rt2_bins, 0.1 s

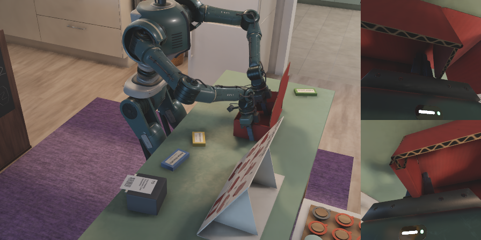R 517 -121 797, 26 2 -97, -2 100 2, 14. L 522 104 798, 37 0 -93, -1 100 0, 4. Base. Camera 842 -1604 1812, -35 77 -53, 91 42 0

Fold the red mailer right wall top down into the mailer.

0 129 127 130 123 122 130 162 128 126 131 128 128 128 211 128 128 128
